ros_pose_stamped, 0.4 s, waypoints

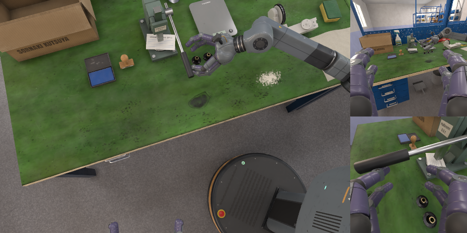R 675 -334 116, 76 39 -53, 46 -89 1, 80, tips 22 -51 176, 22 49 176, -22 49 176, -22 -49 176. L 537 262 286, 48 -87 -7, -87 -48 -8, 151, tips 22 88 176, 22 -88 176, -22 -88 176, -22 88 176. Camera 531 117 998, 11 -22 -97, -89 -45 1
right_pose: {position: {x: 0.6754, y: -0.3339, z: 0.1155}, orientation: {x: -0.848, y: -0.210, z: -0.473, w: 0.112}}
right_gripper: {position: 0.0803}
right_thumb: {thumb_x: 0.0224, thumb_y: -0.0506, thumb_z: 0.1763}
right_index: {index_x: 0.0221, index_y: 0.0490, index_z: 0.1755}
right_middle: {middle_x: -0.0221, middle_y: 0.0494, middle_z: 0.1761}
right_ring: {ring_x: -0.0221, ring_y: -0.0493, ring_z: 0.1759}
left_pose: {position: {x: 0.5374, y: 0.2616, z: 0.2861}, orientation: {x: 0.614, y: -0.397, z: 0.601, w: 0.321}}
left_gripper: {position: 0.1513}
left_thumb: {thumb_x: 0.0221, thumb_y: 0.0876, thumb_z: 0.1759}
left_index: {index_x: 0.0221, index_y: -0.0877, index_z: 0.1758}
left_middle: {middle_x: -0.0221, middle_y: -0.0877, middle_z: 0.1758}
left_ring: {ring_x: -0.0221, ring_y: 0.0877, ring_z: 0.1758}

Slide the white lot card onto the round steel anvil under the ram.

right_pose: {position: {x: 0.6397, y: -0.3523, z: 0.1165}, orientation: {x: -0.849, y: -0.205, z: -0.473, w: 0.115}}
right_gripper: {position: 0.0799}
right_thumb: {thumb_x: 0.0222, thumb_y: -0.0498, thumb_z: 0.1763}
right_index: {index_x: 0.0221, index_y: 0.0493, index_z: 0.1756}
right_middle: {middle_x: -0.0221, middle_y: 0.0488, middle_z: 0.1755}
right_ring: {ring_x: -0.0221, ring_y: -0.0490, ring_z: 0.1761}
left_pose: {position: {x: 0.5371, y: 0.2622, z: 0.2862}, orientation: {x: 0.614, y: -0.397, z: 0.602, w: 0.321}}
